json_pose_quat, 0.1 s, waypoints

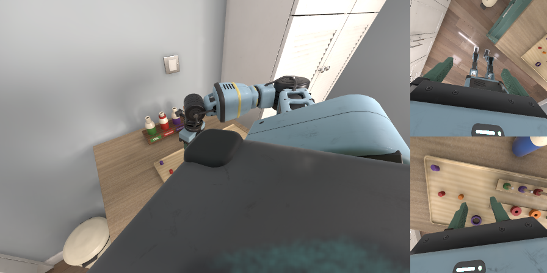R 359 -418 970, 14 -1 -99, -2 -100 0, 52. L 341 132 1274, 0 0 -100, 0 -100 0, 110. Base. Head -60 42. Camera 91 -73 1421, 37 -64 -67, -87 -50 0
{"right": {"position": [0.359, -0.418, 0.970], "rotation": [0.003, 0.997, -0.010, 0.071], "gripper": 0.052}, "left": {"position": [0.341, 0.132, 1.274], "rotation": [0.000, 1.000, 0.001, -0.001], "gripper": 0.110}, "base": [0.000, 0.000, 0.000], "head": [-1.049, 0.732]}

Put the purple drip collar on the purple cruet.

{"right": {"position": [0.291, -0.393, 0.946], "rotation": [-0.006, 0.997, 0.047, 0.069]}, "left": {"rotation": [0.001, 1.000, 0.000, 0.000]}, "base": [0.000, 0.000, -0.001], "head": [-1.044, 0.732]}
